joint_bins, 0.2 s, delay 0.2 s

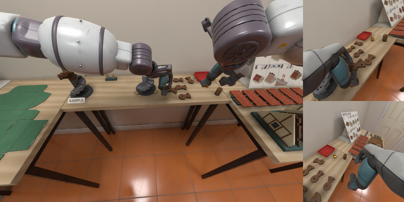R joints 162 57 -116 140 -102 108 -16, 577 -282 165, 31 6 -95, 12 -99 -2, 27, tips 24 25 133, 25 91 135, 9 55 93. L joints 140 30 -110 115 63 -42 78, 679 -122 55, -12 -27 -96, -88 47 -2, 18, tips 24 -31 133, 26 -85 135, 9 -55 80. Torso joints 283. Base. Camera 257 -5 431, 68 -4 -73, -6 -100 0

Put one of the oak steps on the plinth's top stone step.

128 128 128 128 128 128 128 58 128 128 128 128 128 128 128 128 128 128 129 132 121 173 134 67 5 128 127 128 128 128 128 128 128 128 128 128 128 128
